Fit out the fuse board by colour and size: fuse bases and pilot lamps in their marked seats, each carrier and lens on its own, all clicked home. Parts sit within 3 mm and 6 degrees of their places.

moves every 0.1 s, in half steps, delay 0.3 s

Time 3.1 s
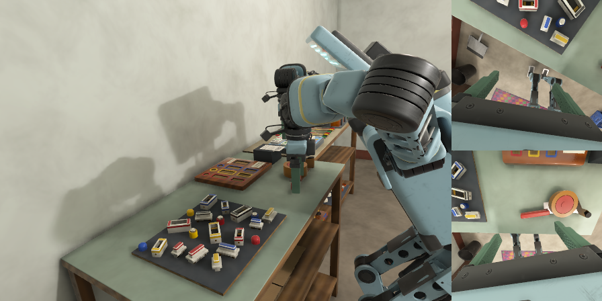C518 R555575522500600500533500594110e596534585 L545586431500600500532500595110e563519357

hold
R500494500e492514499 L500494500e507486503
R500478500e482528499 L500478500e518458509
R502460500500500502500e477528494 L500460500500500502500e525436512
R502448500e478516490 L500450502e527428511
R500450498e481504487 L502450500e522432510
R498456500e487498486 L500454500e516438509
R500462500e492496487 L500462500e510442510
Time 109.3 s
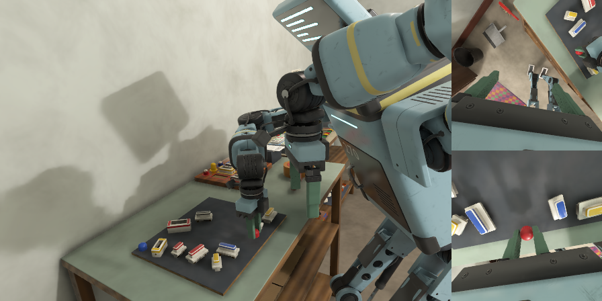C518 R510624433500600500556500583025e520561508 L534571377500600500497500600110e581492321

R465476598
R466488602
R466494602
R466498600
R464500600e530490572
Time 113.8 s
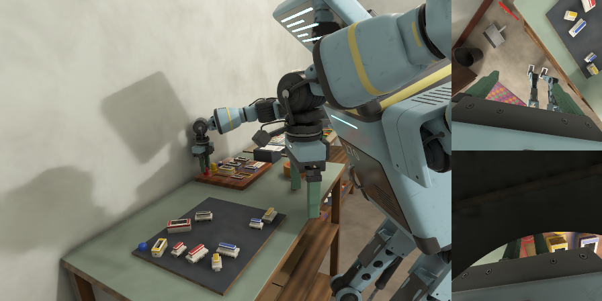C518 R466624569499600500556500583025e542557562 L534571377500600500497500600110e581493321

R500536500
R500532502500500498500
R500518502
R500502502
R500496500
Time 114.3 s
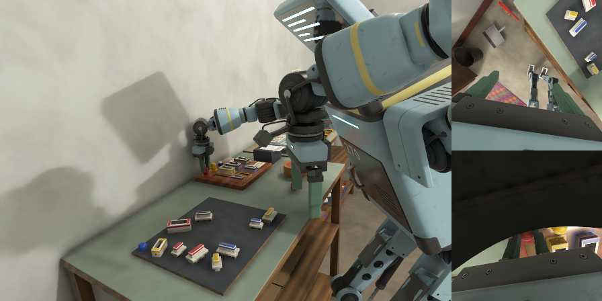C518 R466624569499600501556500583025e541558562 L534571377500600500497500600110e581493321

R500494500
hold
hold
hold
R500494500500500500510
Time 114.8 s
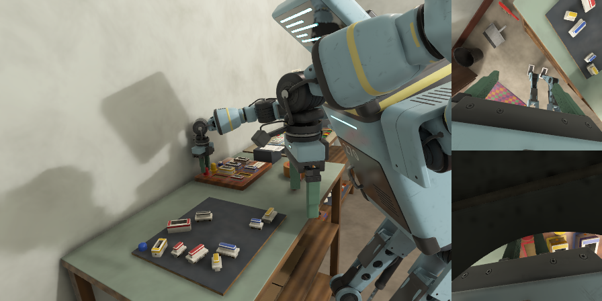C518 R466624569500600500556500583025e542557562 L534571377500600500497500600110e581493321

hold
R500496500
hold
R500488498
R501462496
R502446477500498500492
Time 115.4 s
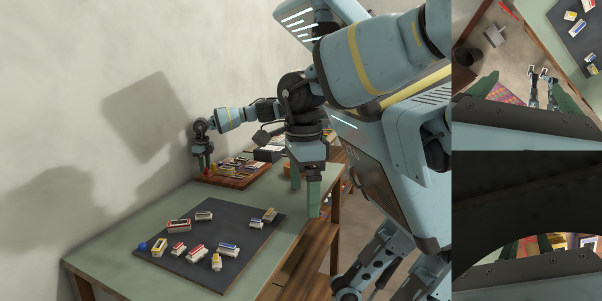C518 R466623569499600500556500583035e542557562 L534571377500600500497500600110e581493321

R504450442500494500500
R504464414500490500500e498476502
R504478400500486498500
R505488395500484498500
R507496393500482500500
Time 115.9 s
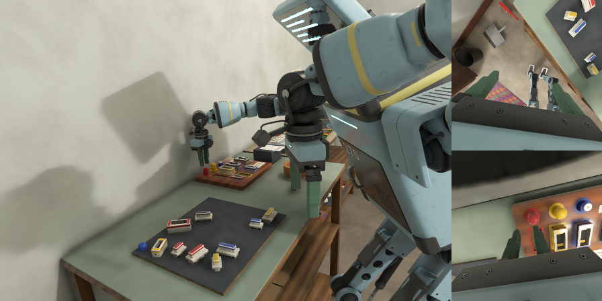C518 R466613561499600501554500584027e543553564 L534571377500600500497500600110e581493321

R505498395500482500500
R505500395498482498500
R505500395498482498500
R505500395500482500500
R505502395500482500500
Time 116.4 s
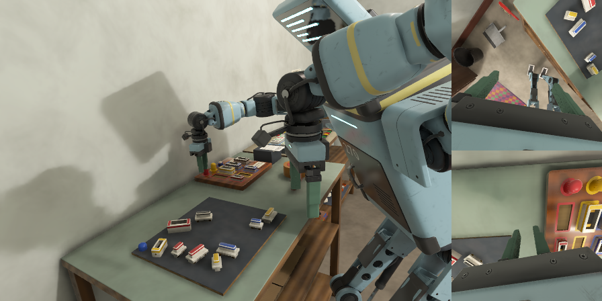C518 R467611530500600501539499592027e538551559 L534571377500600500497500600110e581492321

R505502395500482500500
R505500395498482500500e468496449
R505500393498482500500
R505500395500484500500
R505502395500482500500
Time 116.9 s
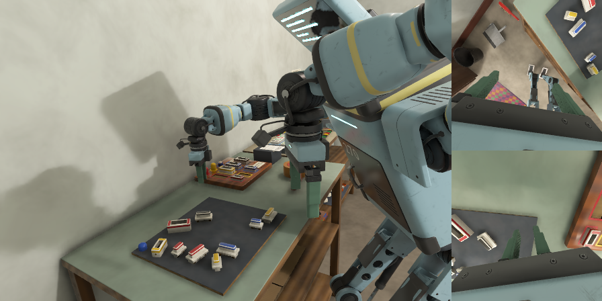C518 R468611502500600500522500597027e530551547 L534571377500600500497500600110e581492321

R504506400500482500500
R505512406500482500500
R503524430498484500500
R502540467498488500500
R501544494500492500500
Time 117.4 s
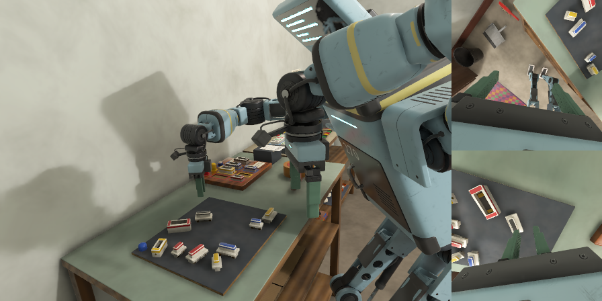C518 R469612475500600501506499600027e523552529 L534571377500600500497500600110e581492321

R500536502
R500522500
hold
hold
hold
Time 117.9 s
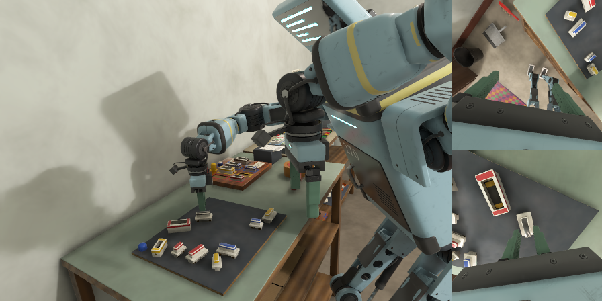C518 R469621470500600500500500600027e522556525 L534571377500600500497500600110e581492321

R500512500
R500524500
R500530500
R500526500
R500520500
R500512500
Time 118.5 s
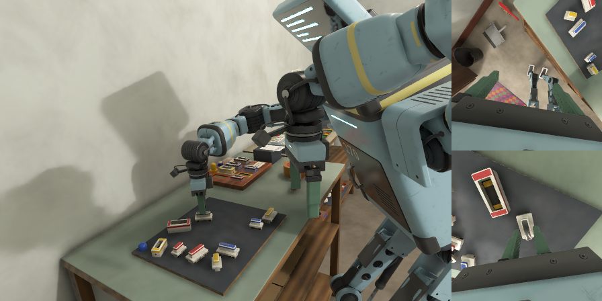C518 R469624470500600500500500600027e522558525 L534571377500600500497500600110e581492321

R500506500
hold
R500502500500502498473
hold
R500502500500500500500
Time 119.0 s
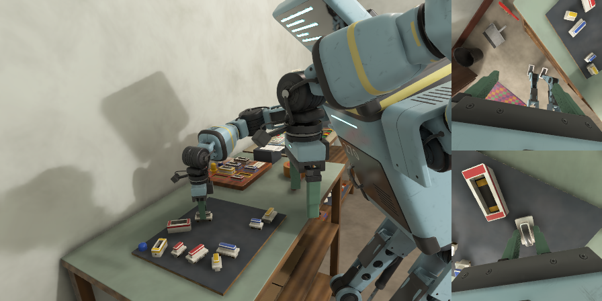C518 R469628470500600500500500600027e522560524 L534571377500600500497500600110e581492321

hold
hold
hold
R500476502
R501448504
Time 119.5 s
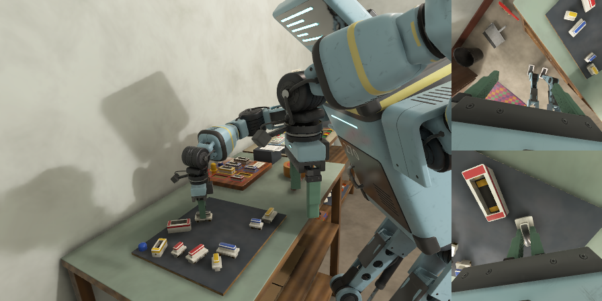C518 R469628470500600500500500600014e522560524 L534571377500600500497500600110e581492321

R505422513
R512416530
R518430562500502500500
R527454589500506498500
R531474602500510498500e539480592
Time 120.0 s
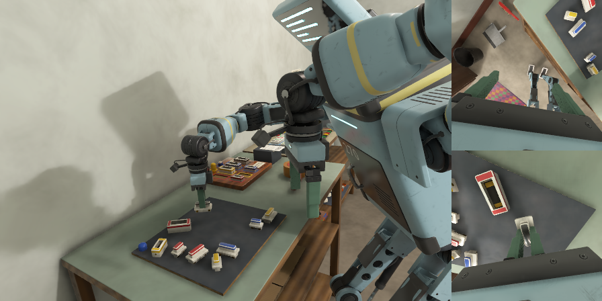C518 R470616472500600500500500600014e522556527 L534571377500600500497500600110e581492321

R532484606500514500500
R532492606500514500500
R533498604500514500500
R534500606500514500500
R532500608502516500500
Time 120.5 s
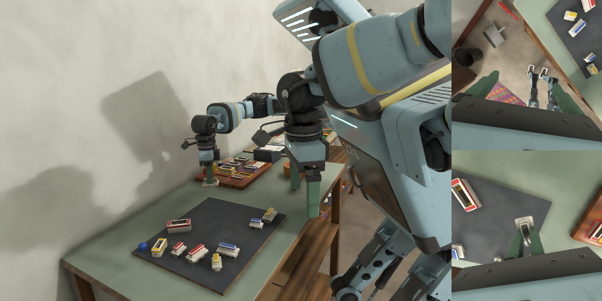C518 R479607499499600500510500600014e534549553 L534571377500600500497500600110e581492321

R532500606502516498500
R531500604500514498500
R532500606500514500500
R532500606500514500500e568492548
R534500606502514500500
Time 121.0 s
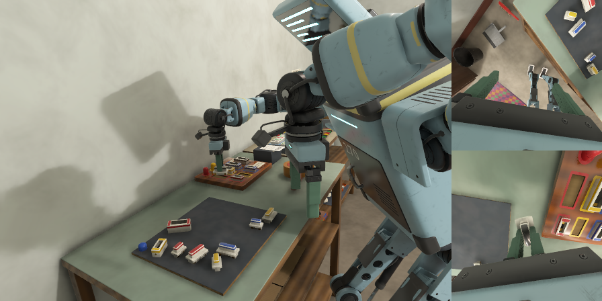C518 R488607528500600500523500597014e551549571 L534571377500600500497500600110e581492321

R532498606502514500500
R532498606500514500500
R532500606500514500500
R532500606500514500500
R532502606502516500500
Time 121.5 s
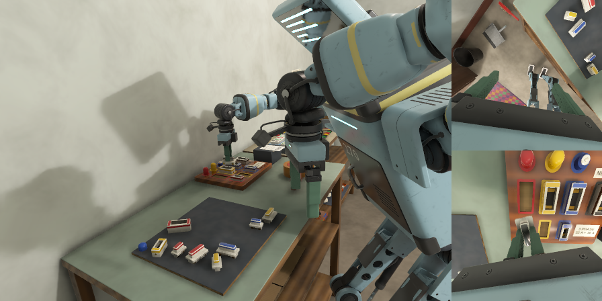C518 R496607553500600500535500594014e566548581 L534571377500600500497500600110e581493321

R532504606502516500500
R531506604500514502500
R530512596500514502500
R526518587502514500500
R520528565502512500500
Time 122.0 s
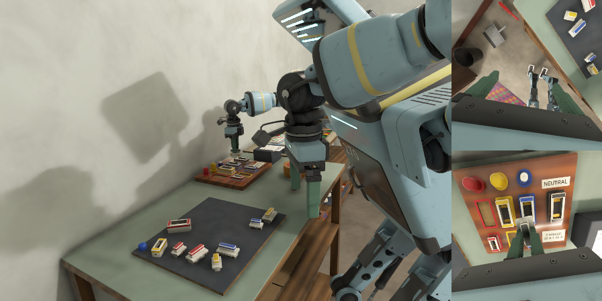C518 R505607582500600500547500588014e580548586 L534571377500600500497500600110e581493321

R512534543500508500500
R506532519500504500500
R501524506
R500516498
R500510498
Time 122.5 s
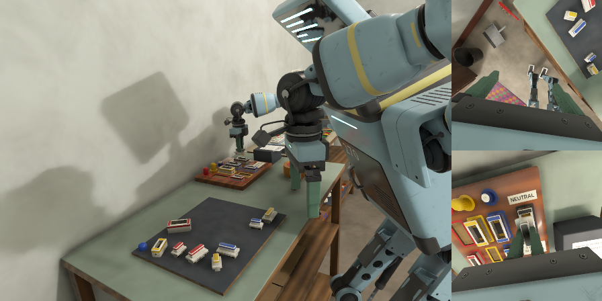C518 R511614600499600500556500583014e586549588 L534571377500600500497500600110e581493321

hold
hold
R500500500
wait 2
R500500500
R502504500
R502510500
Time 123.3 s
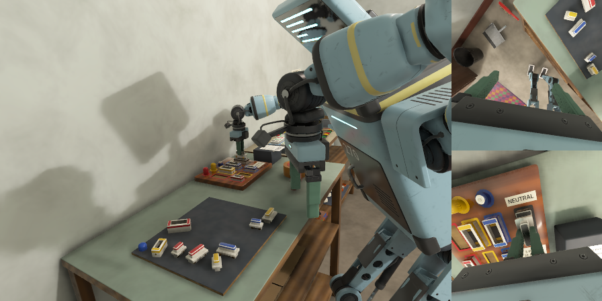C518 R511617600499600501556500583014e586550588 L534571377500600500497500600110e581493321

R500512500
R500508500
R500504500
hold
hold
R500514500
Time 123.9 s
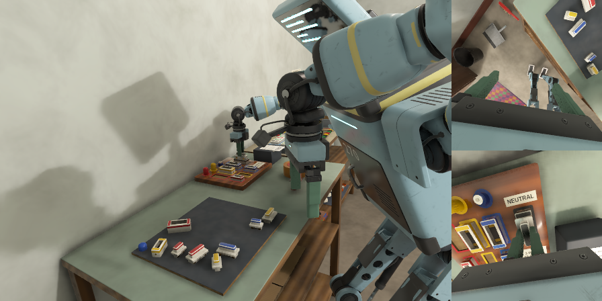C518 R511619600499600501556500583014e586550587 L534571377500600500497500600110e581493321

R500524500
R500532500
R500538500
R500534500
R500532500
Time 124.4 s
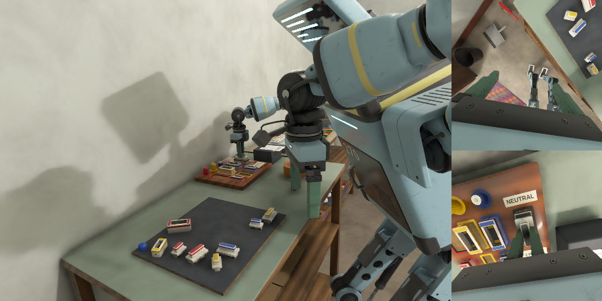C518 R511621600499600501556500583014e585550587 L534571377500600500497500600110e581493321

R500518500
R500506500
R500502500
hold
hold
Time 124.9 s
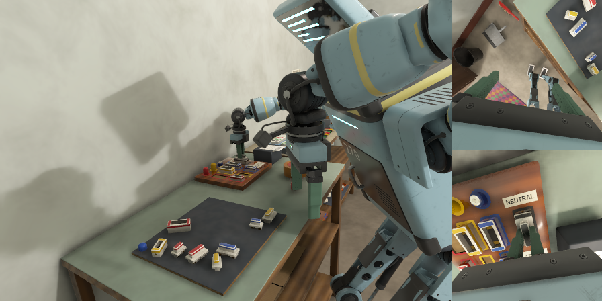C518 R511621600499600501556500583014e585551587 L534571377500600500497500600110e581493321

hold
R500502500500500500510
hold
hold
hold
hold
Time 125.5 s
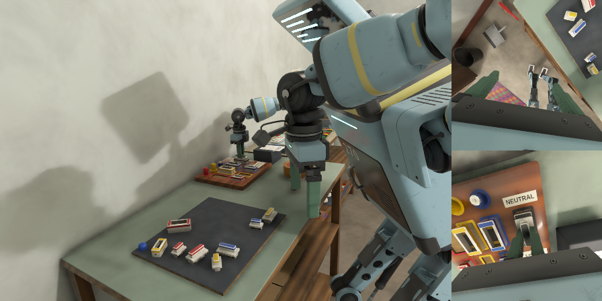C518 R511621600499600501556500583014e585551587 L534571377500600500497500600110e581493321

hold
R500498502
R500476500
R500452490
R504450457500506500503
R510466421500514500500
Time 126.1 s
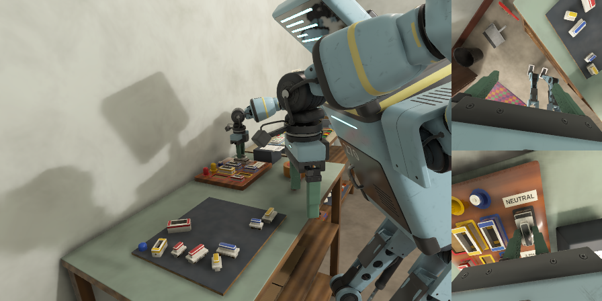C518 R511620600499600501556500583024e586550587 L534571377500600500497500600110e581493321

R512480400500524500500
R515490394500532500500
R514496392500534500500
R514498392498534498500e488496500
R514500392498534498500e479496498
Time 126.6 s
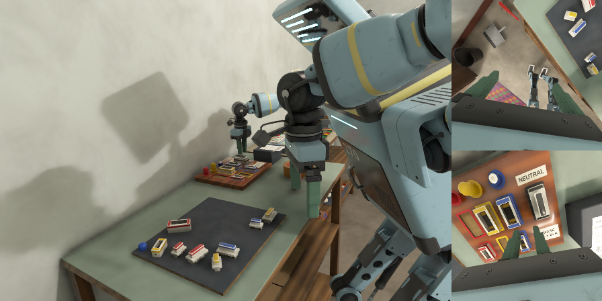C518 R513611582499600501566500575027e589549588 L534571377500600500497500600110e581493321

R513500392498534500500e473498495
R515502394500534500500
R513498392500534500500
R513500392498536498500
R513500394498536498500
